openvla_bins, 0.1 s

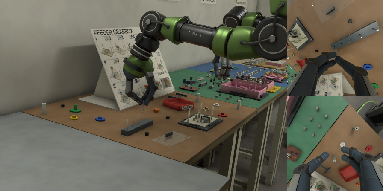R 300 -83 1529, -8 97 25, 25 26 -93, 31, tips 0 -25 146, 12 23 147, -12 23 146. L -3 13 1190, 12 85 52, -92 29 -27, 0, tips 0 7 145, 12 -6 147, -12 -6 146. Base. Camera 391, 9 -96 -25

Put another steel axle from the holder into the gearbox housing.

128 128 128 128 128 128 63 128 128 128 128 128 128 128 128 128 128 127 128 128 123 126 0 128 128 128 128 128 128 128 128 128 128 128 128
